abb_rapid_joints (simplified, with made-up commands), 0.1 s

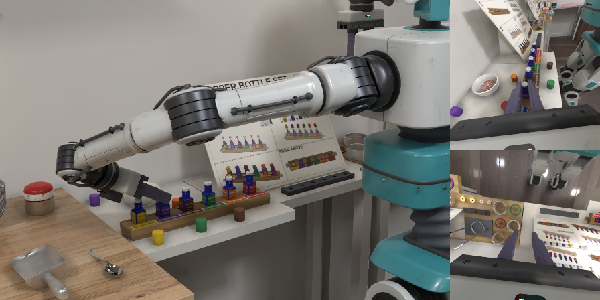R joints 116 39 -92 94 -68 103 -123, 450 -190 262, 0 0 -100, 0 100 0, 38. L joints 58 87 -84 66 157 -83 66, 388 464 61, 23 -82 -53, -96 -27 1, 17. Torso joints 380. Base. Camera -768 1040 554, 80 -52 -29, -55 -84 -2
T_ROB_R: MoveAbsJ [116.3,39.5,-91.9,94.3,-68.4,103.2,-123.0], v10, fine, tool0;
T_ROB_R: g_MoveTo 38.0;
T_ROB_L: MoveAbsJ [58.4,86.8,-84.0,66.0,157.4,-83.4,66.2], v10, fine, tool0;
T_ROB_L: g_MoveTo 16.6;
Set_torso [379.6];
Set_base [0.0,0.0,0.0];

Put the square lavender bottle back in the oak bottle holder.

T_ROB_L: MoveAbsJ [58.4,87.1,-84.0,66.3,157.5,-83.1,66.4], v20, fine, tool0;
T_ROB_L: g_MoveTo 0.0;
Set_base [0.0,-0.1,0.0];
